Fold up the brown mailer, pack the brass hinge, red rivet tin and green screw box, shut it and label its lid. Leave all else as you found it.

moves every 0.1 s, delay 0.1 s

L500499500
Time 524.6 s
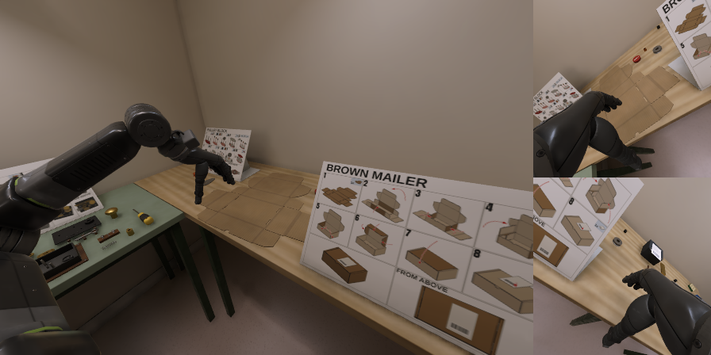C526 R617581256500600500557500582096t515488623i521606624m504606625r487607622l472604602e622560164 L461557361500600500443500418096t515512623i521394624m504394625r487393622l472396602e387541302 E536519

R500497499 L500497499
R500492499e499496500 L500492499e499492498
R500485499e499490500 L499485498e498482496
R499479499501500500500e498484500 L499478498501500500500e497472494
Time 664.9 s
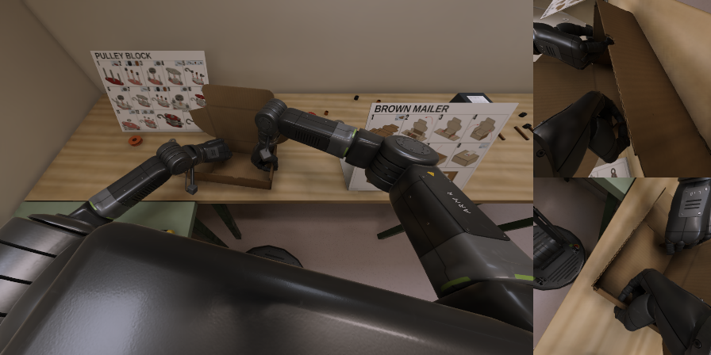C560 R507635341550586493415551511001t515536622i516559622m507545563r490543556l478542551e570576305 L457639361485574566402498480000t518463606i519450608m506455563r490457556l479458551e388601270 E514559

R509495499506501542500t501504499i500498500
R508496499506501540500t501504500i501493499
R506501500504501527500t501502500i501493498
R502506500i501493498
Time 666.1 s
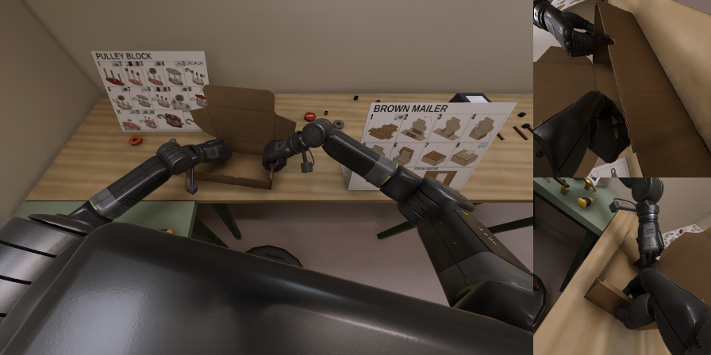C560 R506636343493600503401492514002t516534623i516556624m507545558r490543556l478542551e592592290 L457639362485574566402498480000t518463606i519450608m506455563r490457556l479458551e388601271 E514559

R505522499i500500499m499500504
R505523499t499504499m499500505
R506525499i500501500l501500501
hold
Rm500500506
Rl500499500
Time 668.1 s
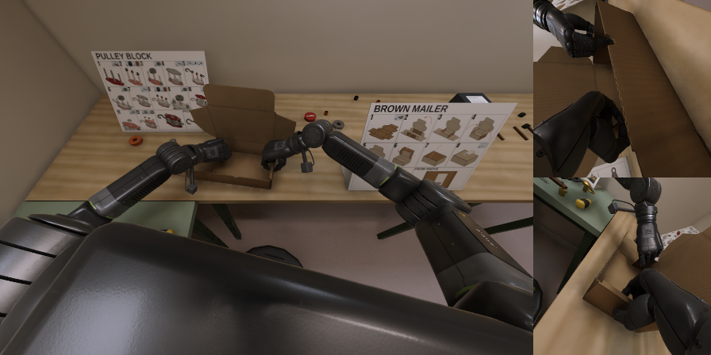C560 R506637343490599503401490513005t515531624i516557623m506545559r490543557l479541552e592593290 L457639362485574566402498480000t518463607i519450608m506455563r490457556l479458551e388601271 E514559

hold
hold
hold
hold
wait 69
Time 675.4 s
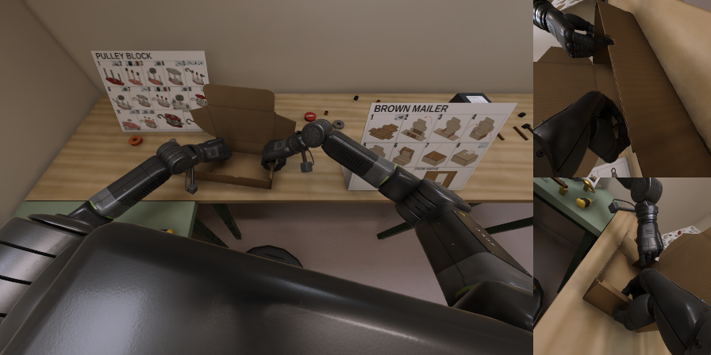C560 R506637343491600503401490513005t515531624i516557623m506545559r490543557l479541552e592593290 L457639362485574566402498480000t518463607i519450608m506455563r490457556l479458551e388601271 E514559

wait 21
R507527494496500497500
R507527495496500494500t500512497i500496499
R508526495496500492500t501515496i501493498m500500505r500500499l500500499
R508526494496501492500m500500505
R508525495495501492500
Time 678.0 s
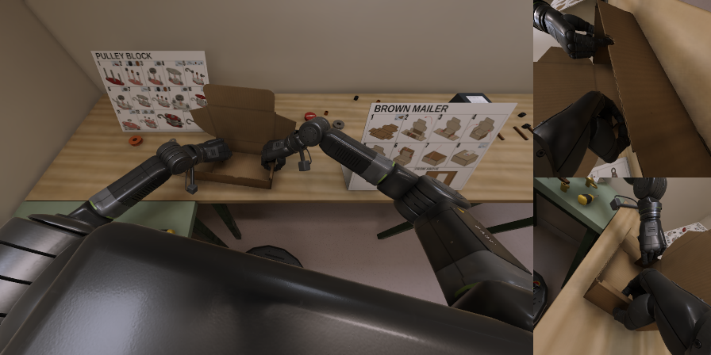C560 R506637343497600503401496513002t516532624i517554623m506545558r490543557l479541552e591591292 L457639362485574566402498480000t518463607i519450608m506455563r490457556l479458551e389601271 E514559

R508524495495500493500
R509524495496500495500r500500499
hold
hold
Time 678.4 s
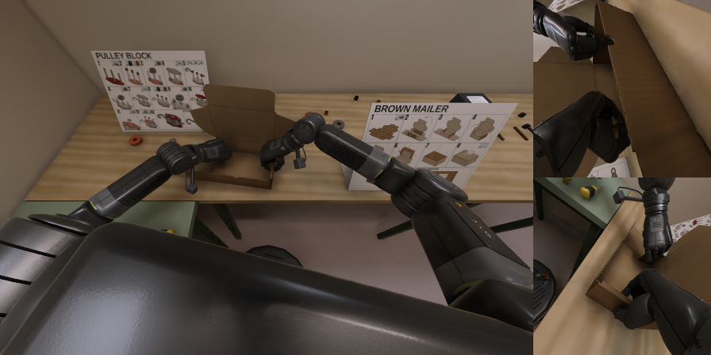C560 R507637343505600501401505513000t515534624i517554623m506544557r490543557l478541551e589589294 L457639361485574566402498480000t518463607i519450608m506455563r490457556l479458551e389601271 E514559

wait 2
R502500501500500500500
hold
Rt501511497i501492498m500500504l500501500
hold
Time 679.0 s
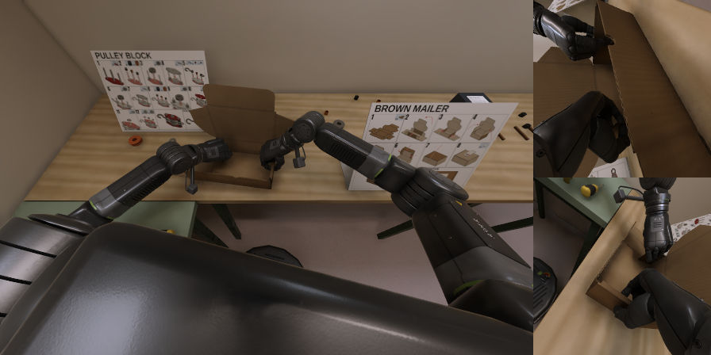C560 R507636343506600501401506513000t516535623i517555623m507545560r490543556l478541551e588588294 L457639361485574566402498480000t518463607i519450608m506455563r490457556l479458551e388601270 E514559

Rt500512496
R500499500500500500500t501513496i502491497
hold
hold
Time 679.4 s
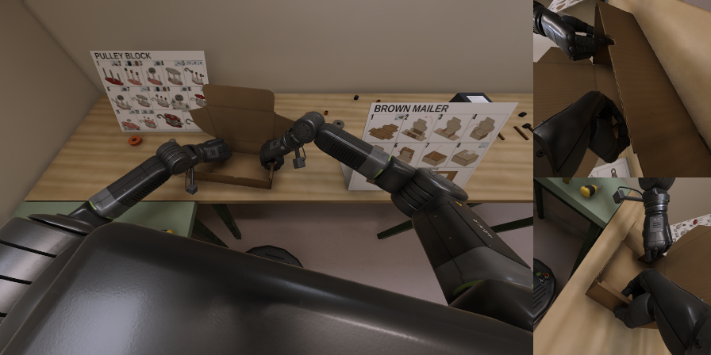C560 R506636343506600501401506513000t516535624i517555624m507545561r490543556l478542551e588588294 L457639361485574566402498480000t518463607i519450608m506455563r490457556l479458551e388601270 E514559

R500500500
R501499500
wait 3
Rt501512496 L500502500
R500501499t500505499i500496499m500500501 L500503500
R501506497497501501500t500499500i500501500m500500501 L500504500
R501510495t500499500m500500501
R500505496498501502500t500499500i500502500m500500501 L500505500
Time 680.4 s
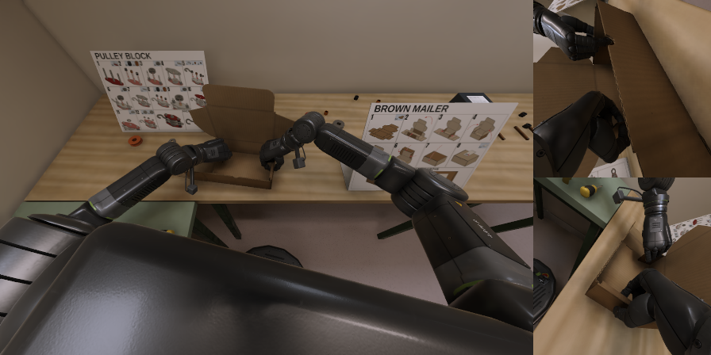C560 R506637343505600500401505514002t515534624i517556624m507545560r490543556l478542551e588589293 L457639361485574566402498480000t518463607i519450608m506455563r490457556l479458551e388601270 E514559

R498498496499501502500t501499500i500503500
R497496490500501503500t501498499i500504500
R494496484501501504500t501492500i499510501m500500504r500498503l501498502
R494497480t501491499i499510501m500500507r500497504l500499503
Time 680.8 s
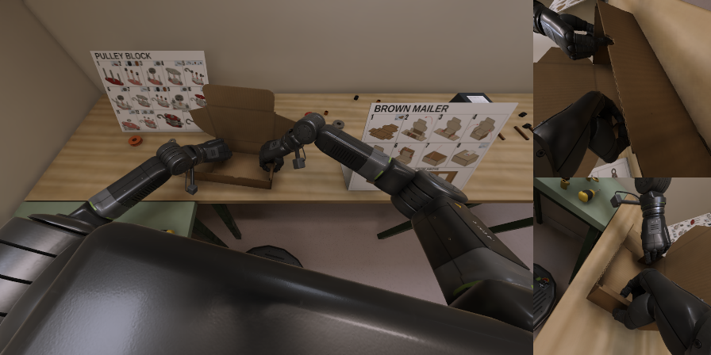C560 R505636341503600499401503515007t515530625i517559624m507545562r490543556l478542551e589590292 L457639361485574566402499480000t518463606i519450608m506455563r490457556l479458551e388601270 E514559

R494498481500500502500t500492500i498508501m500498510r500498506l501498506
R497500487t500497500i499504500l500499503
Rt499501500r500500502l501498503
Rm500500502r500500502l500499503
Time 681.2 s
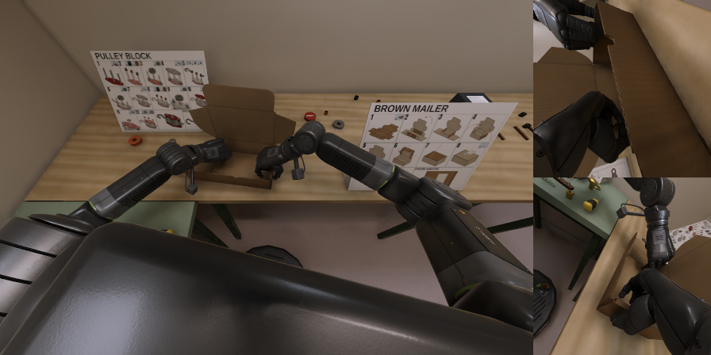C560 R503635334499600499401499515020t515521624i515569625m507543571r490540562l479540556e591592290 L457639361485574566402499480000t518463606i519450608m506455563r490457556l479458551e388601270 E514559

Rm500500502r500500502
Rr500500502
Rt500503500i500497500r500500502
Rt501508499i501492499m500501498r499500500l501501499
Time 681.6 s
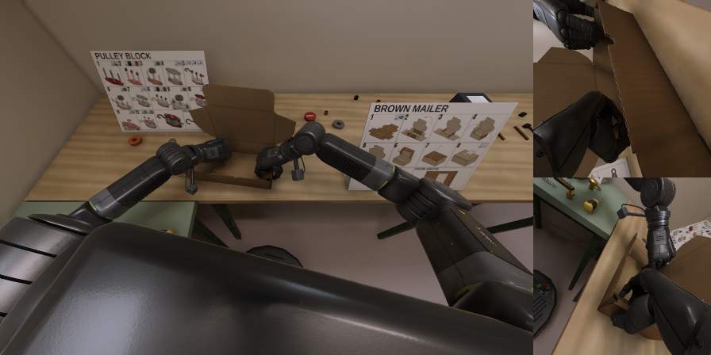C560 R503635333499600499401499515019t515523624i515570625m507543574r490540564l478539559e591592290 L457639361485574566402499480000t518463606i519450608m506455563r490457556l479458551e388601270 E514559

R501500501t501513497i501488497m500500497r500500497l501501497
Rt501510498i501491498m500500497
Rt500508498i500497499m500500497r500500497
R499499501t500505500i500502501m500500497r500500497l500500498
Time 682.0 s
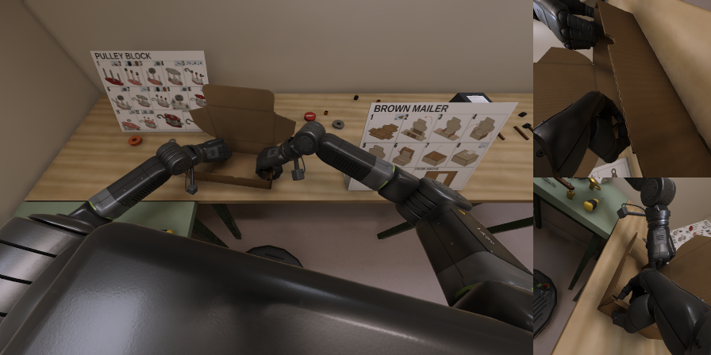C560 R503636334500600499401500515012t516526624i516562624m507543571r490540562l479540556e591592290 L457639361485574566402499480000t518463606i519450608m506455563r490457556l479458551e388601270 E514559

Rt499503500i499503501m500500497l500500498
Rt499502500i499503501m500501498r500501498l500501498
Rm500501500r500501500l500501500
Rr500501501l500500501
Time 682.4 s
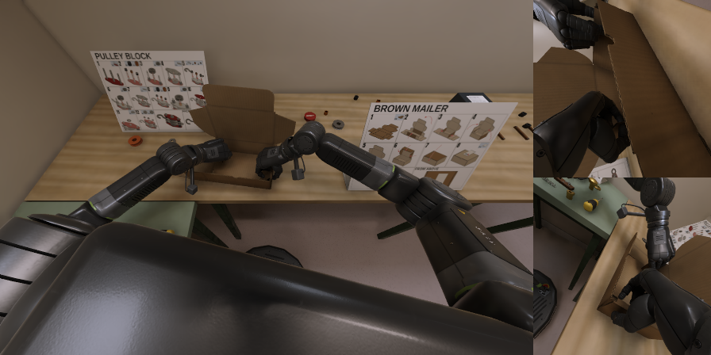C560 R503635334499600499401500515015t515525624i515565625m507544568r490540560l479540554e591592290 L457639361485573566402499480000t518463606i519450608m506455563r490457556l479458551e388601270 E514559

Rt500502499i500501500m500500502r500500502l500499502
R500500501500500499500t500502500
R497502499498499489500m500499502r500500502l501500502
R495504496496499475500t500502500m500500502
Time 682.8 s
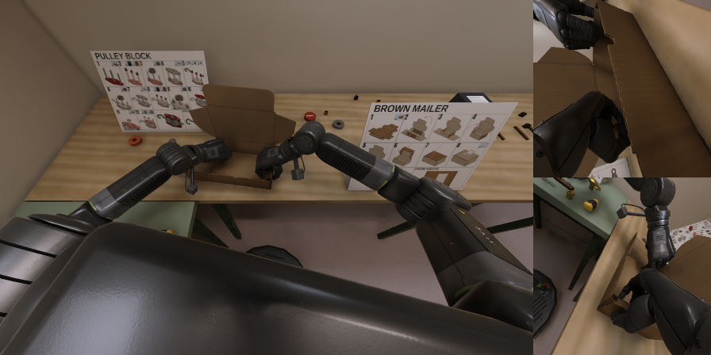C560 R503635334500600499401500515017t516524624i515567625m507544569r490541561l478540556e591592290 L457639361485574566402499480000t518463606i519450608m506455563r490457556l479458551e388601270 E514559

R493506495494499465500t500501500r500500502
R495506496494500463500m499500502l500499501
R497504497496500473500i500501500
hold
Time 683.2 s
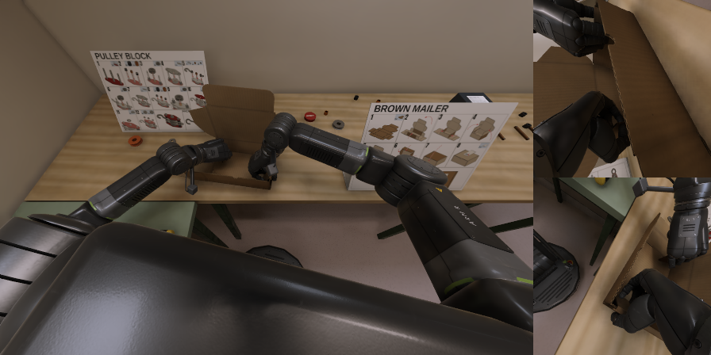C560 R502637332539592493409540513019t515522625i515567625m507544571r490541563l479540557e575583301 L457639361485574566402499480000t518463606i519450608m506455563r490457556l479458551e388601270 E514559

R501499500500500497500m500500501r500500501l500500501
hold
hold
R499499501500500499500t499506499i500495500
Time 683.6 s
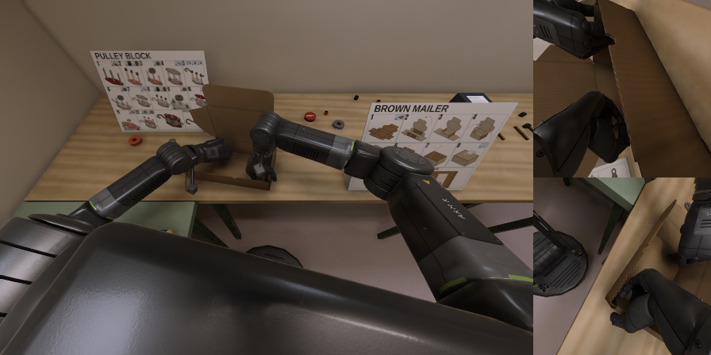C560 R502637331549587492414549513019t516522625i515569625m506543572r490541564l479539558e570581303 L457639361485573566402498480000t518463606i519450608m506455563r490457556l479458551e388601270 E514559

R498498501t500520495i502483496m500500499r500500499l500500499
R499497501t503535487i505469487m500500497r500500497l501500497
R500497501t504544479i507463480
R501497501t502535482i505473485m500500497r499500497
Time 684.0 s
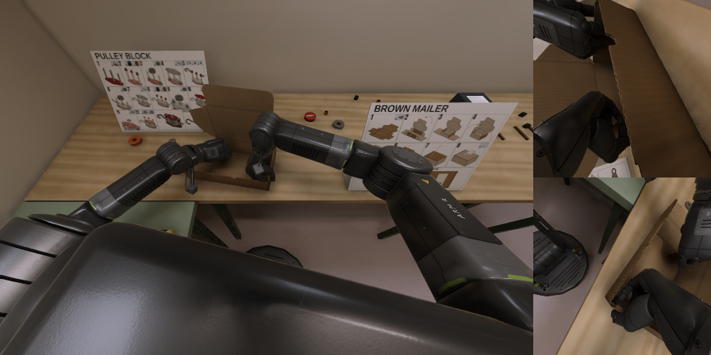C560 R502637331549587492414550513003t518532623i516556622m506543571r491541563l479539557e570581303 L457639362485573566402498480000t518463606i519450608m506455563r490457556l479458551e388601270 E514559

R501498501t502534483i506473484m500500497r499500497l500501498
R502498500i506472484m500500497l500500498
R503499500m500500497r500501497l500501498
R504499500m500500497r500501497l500501498
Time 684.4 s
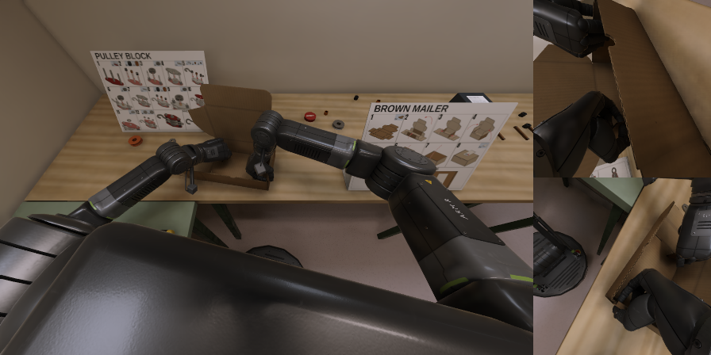C560 R503636332548588493413548513000t518535622i516556622m506544567r490541560l479540554e571581303 L457639362485573566402499480000t518463606i519450608m506455563r490457556l479458551e388601270 E514559

R505499500
R505499500499500496500t502532484m500501498r500501498l500501498
R505499500
hold
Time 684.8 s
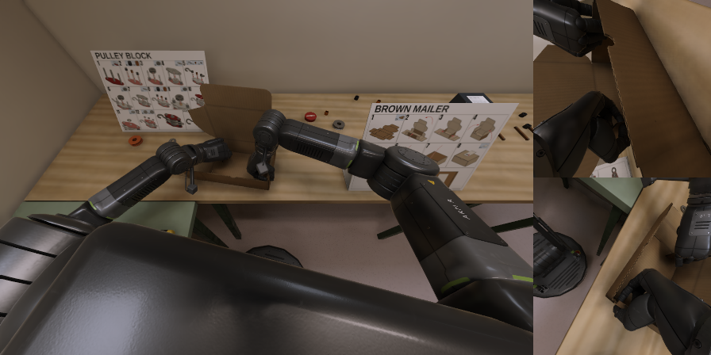C560 R504635331547588493413548513000t517536622i516557622m506544564r490542557l478541552e573581302 L457639361485573566402499480000t518463606i519450608m506455563r490457556l479458551e388601270 E514559

hold
hold
R507499499502500517500t501528486i505473485m500501499r500501499e531510488
R510497498505500537500t500521491i504479491e561526467
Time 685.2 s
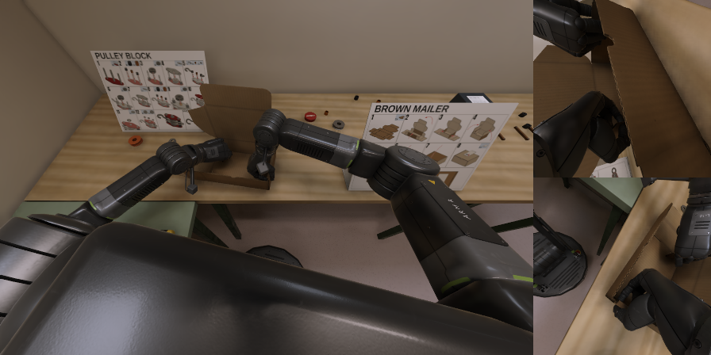C560 R504635331546589493412546512000t517536622i516557622m506545564r490542556l478541551e573581302 L457639361485573566402499480000t518463606i519450608m506455563r490457556l479458551e389601270 E514559

R512496498507500549500t499516494i503485494e569539449
R511496498507500548500t499510497i502487495
R508501500505501532500t500509497i502490496
R503505501502501514500t500513496i501488496
